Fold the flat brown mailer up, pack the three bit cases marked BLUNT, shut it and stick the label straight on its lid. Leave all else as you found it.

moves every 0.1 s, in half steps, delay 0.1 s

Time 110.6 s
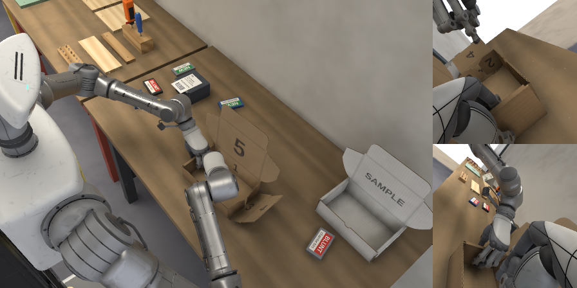C550 R502755429501595532475470592000t522548587i519551634m507547580r489543572e515731305 L488785462504600494436507577005t518457632i524436635m507436634r488437631e387717499

R598482438492468503500 Lt500490496
R598484438494468506500e551388481 Lt500490496
R596484440494468506500e530430496 Lt500490496
R592484440494466504500 Lt500490497
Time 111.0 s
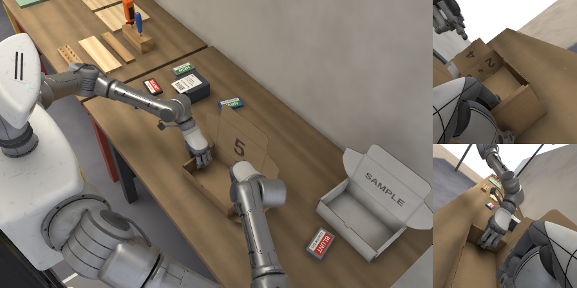C550 R523752416492596526454474585000t522548587i519551634m507547580r489543572e531702296 L487785462504600494436507577005t518457632i524435635m507436634r488437631e387717499

R590486440494464504500 Lt500490497
R586488444494468504500 Lt500490497
R553492463496480502500 Lt500489496
Lt500489496
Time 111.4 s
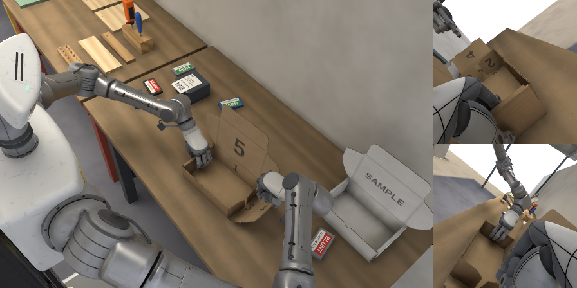C550 R542750403485597519436475573000t522548587i519551634m507547580r489543572e535696298 L488785462504600494436507577005t517457633i524436635m507436634r488437631e387717499

Lt500489496
R496498500498498500500 Lt500490496
Lt500490496
Lt500490496
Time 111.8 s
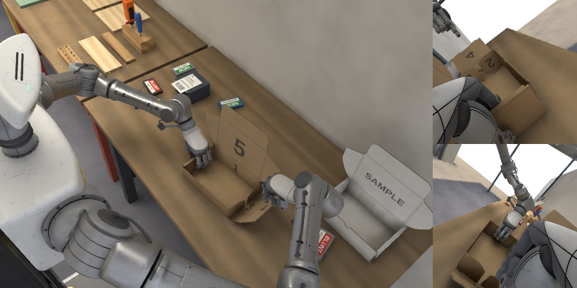C550 R545749401484597518433476570000t522548587i519551634m507547580r489543572e535696299 L488785462504600494436507577005t518457632i524435635m507436634r488437631e387717499

Lt500490497
Lt500490497
R496500500 Lt500490497r500501500
R494500502 Lt500490496
Lt500490496
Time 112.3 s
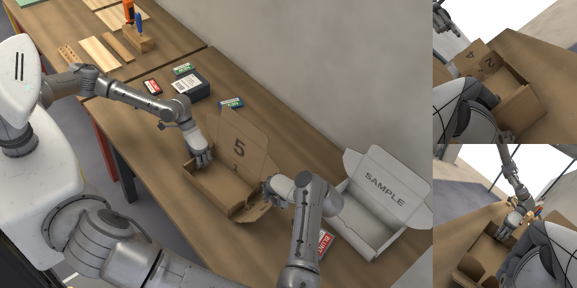C550 R545750401483597517433476570000t522548587i519551634m507547580r489543572e535696299 L488785462504600494436507577005t517457633i524436635m507436634r488437631e387717499

Lt500490496
Lt500490497
Lt500490497r500502499
Rt500500502i499504501 Lt500490497
Rt498500516i499518504m499501512r500499505 Lt500490496
Rt494484540i501537505m498514536r499502527 Lt500490496
Rt488454544i504548501m499546550r498523552 Lt500490496
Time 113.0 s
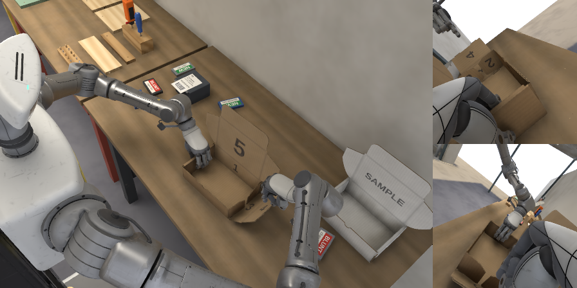C550 R544750401483597517433476570000t522548591i518557636m506547583r489543573e535696299 L488785462504600494436507577005t517457633i524436635m507436634r488437631e387717499

Rt489447529i505541497m500560540r497562553 Lt500490496r501501500
Ri505523496m502551518r499561532 Lt500490496
Rt497481499i503513497r502542508 Lt500490497
Rt499492499m501509500r502516498 Lt500490497
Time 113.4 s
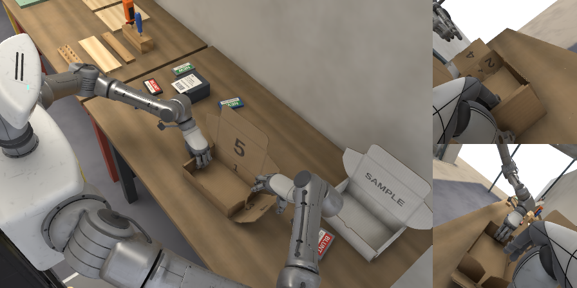C550 R544750401483597517433476570091t510498634i523607636m506603635r487594633e535696299 L488785462504600494436507577005t518457632i524436635m507436634r489437631e387717499

Ri501503499m500503500r501510498 Lt500490497m499504498
R502502494t501505500i500496500m500495500r500499499 Lt500490496
R511510487504500502500t501509501i500492501m500491500r500492500 Lt500490496
R517516481506500504500t502512500i500490500m500488500r500488500 Lt500490496r500502499
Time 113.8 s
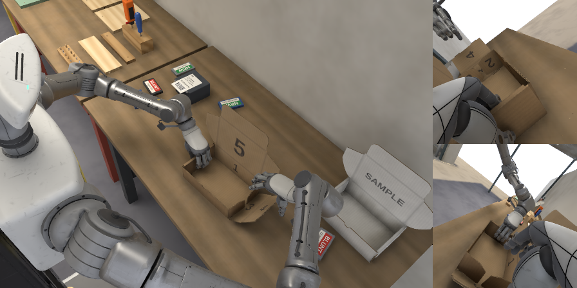C550 R545750401483597517433476570103t509492633i525611635m507611635r489611631e535696299 L488785462504600494436507577005t518457632i524435635m506436634r489437631e387717499

R519520479504500504500t502511500i500490500m500489500r500489500 Lt500490497
R521518479504500504500t502510500i500490500m500489500r500490500 Lt500490497
R519518479504500504500t502509500i500490500m500489500r500489500 Lt500490497
R519518479504500504500t502510500i500489500m500489500r500489500 Lt500490496
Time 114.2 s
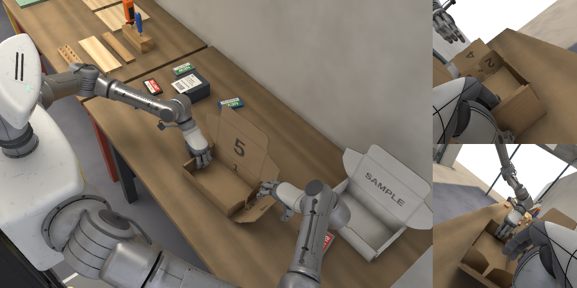C550 R549754397480596521434471569075t511506634i524597636m507596635r489596631e534699298 L488785462504600494436507577005t517457633i524436635m506436634r489437631e387717499

R519518481506500504500t501504500i500490500m500495500r500495500 Lt500490496
R519520481506500504500t501504500i500496500m500495500r500497500e499510512 Lt500490496r499501500
R517524481504500504500t500499500m500499500r500499500 Lt500490497
R513526485504500504500t500509499i500496499m500497499 Lt500490497
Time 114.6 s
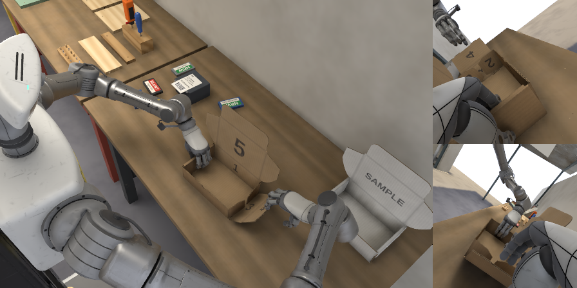C550 R554758393477594525435466568056t513514634i524586636m507587635r489587631e533701298 L488785462504600494436507577005t518457632i524436635m506436634r489437631e387717499

R509528489t500501500i500498500m500499500 Lt500490497
R504530494502500502500t500503500i500498500m500499500 Lt500490496r500502499
R502532498t500498500i500501500 Lt500490496
R498532502 Lt500490496
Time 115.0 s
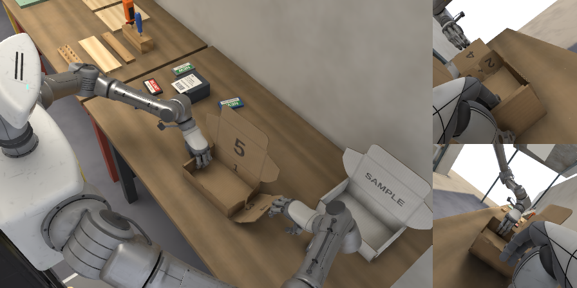C550 R556765390474593527436462567051t513518634i524584635m507585635r489586631e532705300 L488785462504600494436507577005t517457633i524436635m506436634r488437631e387717499

R494532504t500499500 Lt500490497
R492532505 Lt500490497
R490532505 Lt500490497r501501500
R483518513 Lt500489496
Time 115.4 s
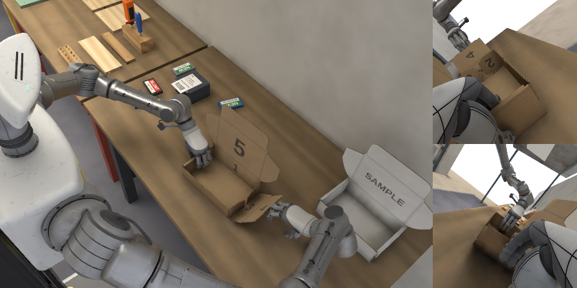C550 R556772391474593527436462567052t513517634i524584635m507584635r489586631e531709303 L488785462504600494436507577005t517457633i524436635m506436634r488437631e387717499

R472494526502500500500e501502508 Lt500490496
R464476534504500502500e504496504 Lt500490496
R464470536504500502500 Lt500490496r500502499
R459472541506500504500 Lt500490497
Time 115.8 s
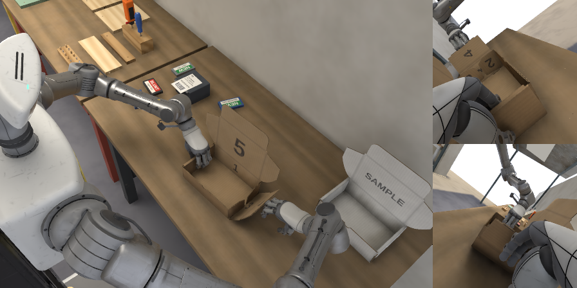C550 R551773396473592528436461567052t513517634i524584635m507584635r489586631e530710304 L488785462504600494436507577005t518457632i524436635m506436634r489437631e387717499

R451472547507500509500 Lt500490497
R442480556509500511500t500498500i500502500m500503500r500502500 Lt500490497
R436490566511500509500e492526530 Lt500489496
R438502562511500509500t500498500i500503500m500504500r500502500e490528531 Lt500489496r500501500
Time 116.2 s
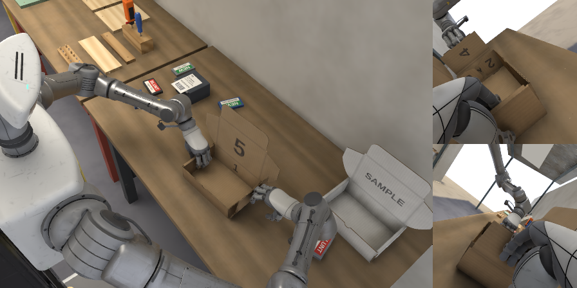C550 R541768407468589533439454565052t513516634i524585635m507584635r489586631e529712306 L488785462504600494436507577005t517457633i524436635m506436634r489437631e387717499

R453512547509500511500m500503500 Lt500489496
R464520532509500511500t500499500 Lt500489496
R470524526510500507500i501504501m500503501 Lt500489496m500503499
R477524521m500502501 Lt500489496
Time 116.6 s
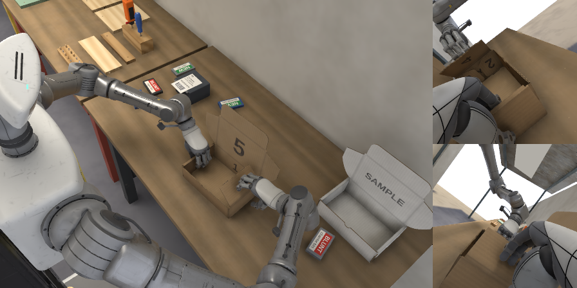C550 R530770418461583540443444560056t513515634i524586635m506586635r489588631e526720313 L487785462504600494436507577005t517457633i524436635m506436634r489437631e387717499

R479524517500500500500 Lt500489496r500502499
R485522511494500496500t500503500i500499499m500500501r500498500 Lt500489496
R491514507489500489500t501510500i499495500m500497500 Lt500489496
R494508504485500485500t500508500i499496500m500497500r500495500 Lt500489496r499501500
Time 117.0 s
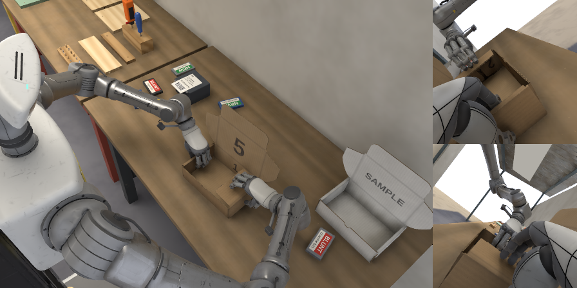C550 R526775422462584539442446561056t513516634i525587635m507588635r489587631e525721315 L487785462504600494436507577005t517457633i524436635m506436634r489438631e387717499

R494506502485500483500t500499500i500499500m500498500r500499500 Lt500489496
R494506502485500483500t500502500i500498500r500497500 Lt500489496
R496508502483500485500t500506499i500497499m500498499r500497500e515476509 Lt500489496
R496508504483502485500t500507500i500497500e517474513 Lt500489496
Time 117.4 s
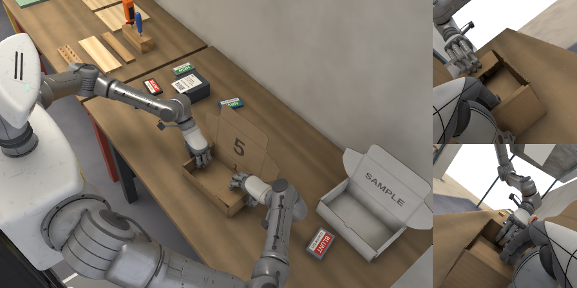C550 R526776422471591530437458565051t513519634i525585635m507586635r489584632e527718315 L487785462504600494436507577005t517457633i524436635m506436634r488437631e387717499

R496506504485500485500t500506500i500496500m500497500r500497500 Lt500489496
R496508502483500481500t500505499r500497500 Lt500489496
R496516502477500476500t500506499i500496500m500498500r500497500 Lt500488496
R494518504474500474500t500505499i500496500m500497500r500497500 Lt500488496
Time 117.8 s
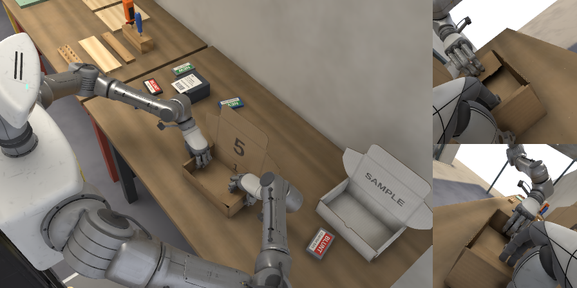C550 R526779422485598516433478571042t514524634i525581635m507583635r489580632e532712318 L487785462504600494436507577005t517457633i524436635m506437634r488437631e387717499

R496520502474500476500t499504500 Lt500488496
R498518498479500479500t499504500r500498500 Lt500489496
R500516496485500483500t499505500i500497500m500498500r500498500 Lt500489496
R505512492487498485500t499505499i500496499r500497500 Lt500489496r501502499
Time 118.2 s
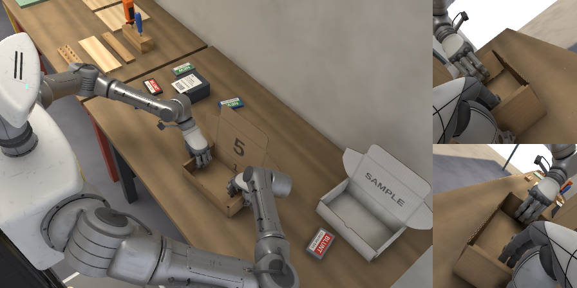C550 R526783422499600500431499572037t515527634i525579635m506581635r489577631e533709322 L487785462504600494436507577005t517457633i524436635m506436634r488437631e387717499

R511512487485496487500t499504499i500496499m500497500r500498500 Lt500489496
R511510487489496489500t500504499 Lt500489496
Rt500502500m500498500r500499500 Lt500489496
Rt499501500 Lt500489496
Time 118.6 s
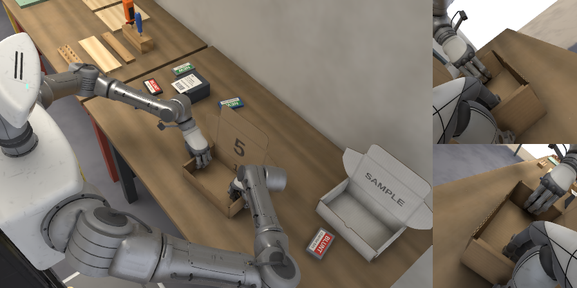C550 R528785420509599491430512570030t516531633i525577635m506579635r489576631e534707325 L488785462505600494436507577005t517457632i524436635m506436634r489437631e387717499

Rt499501500 Lt500490496
Rt499500500 Lt500490496
Rt499500500 Lt500490496
Rt499500500 Lt500490497
Rt499500500 Lt500490497
Rt499500500 Lt500490497
Rt499500500 Lt500490496
R503504492504500504500t499500500 Lt500490496
R505504490515500515500t499500500 Lt500490496
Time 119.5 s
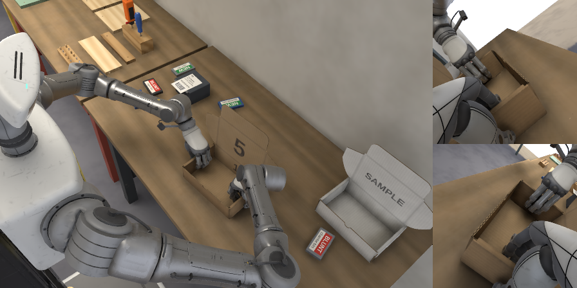C550 R528785420509599491430512570029t516532633i525577635m506578635r489576632e534707325 L488785462505600494436507577005t518456633i524435635m506436634r489437631e387717499

R505504490517500517500t499500500 Lt499490496
R505502492509500511500t499500500 Lt499490496
R502500494507500509500t500502499i499495500m500497499 Lt499490496
R504500494515500517500t500504499i499494500r500498499 Lt499490497i499510497
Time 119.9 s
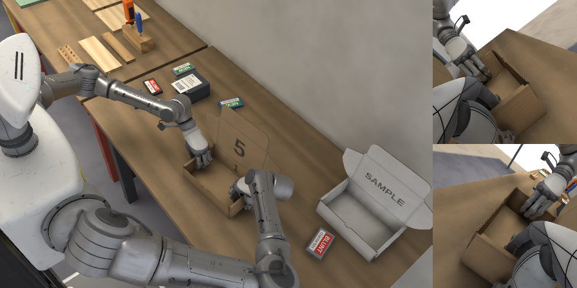C550 R529785419499600501429499570029t516532633i525577635m506578635r489576632e533709322 L488785462505600494437507577005t518456632i524435635m506436634r489437631e387717499

R505500492519500519500t500505499 Lt499490497
R504500494t500505499i500493499m500497500r500498499 Lt499490496
Rt500505499i500492499m500496500e502498502 Lt499490496
Rt500506498i500491498 Lt499490496
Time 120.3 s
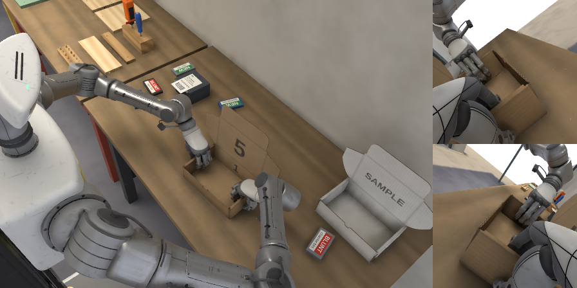C550 R529786419490599510430486570024t516537632i525576635m507576635r489575631e531712319 L488785462505600494437507577005t518456632i524435636m506436634r489437631e387717499

R500498498t500507498i499491498m500496499 Lt499490496
Rt500508498i499490498m500495499 Lt499490496
Rt500509498 Lt499491496
R502498496506500506500t500511497i499489498r500498500 Lt499490496
R504500494517500517500t500512496i499488497m500494498 Lt499490497
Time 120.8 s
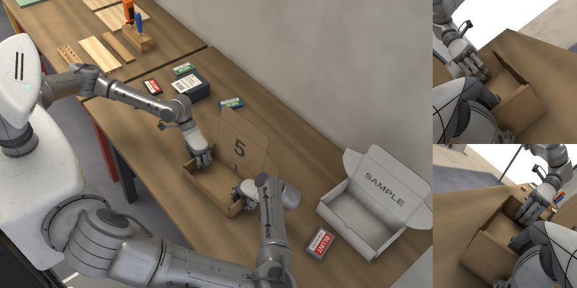C550 R529785419490599510430486570022t517537632i525575635m507575635r489575631e532711319 L488785462505600494437507577005t518456632i524435636m506436634r489437631e387718499

R504500494519502517500t501513496i499487497m500493498 Lt499490497
R502498496511502509500t501514495i499486496r500497499 Lt499490497
Rt501514495i499485496m499492497r500496499 Lt499490496r499502499
Rt501515495i498484496 Lt499490496
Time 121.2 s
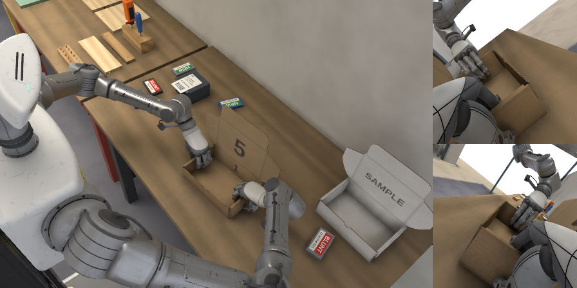C550 R529786419481596519432473568020t517539632i525574636m507575636r489575631e530715317 L488785462505600494436507577005t518456633i524435636m506436634r489437631e387717499

Rt501516494i498484495m499491497 Lt499490496
Rt501517494i498484495 Lt499491496
Rt501518493i498484495r500497499 Lt499490496
R498498500500500500500t501519493r500497499 Lt499490496r500501500
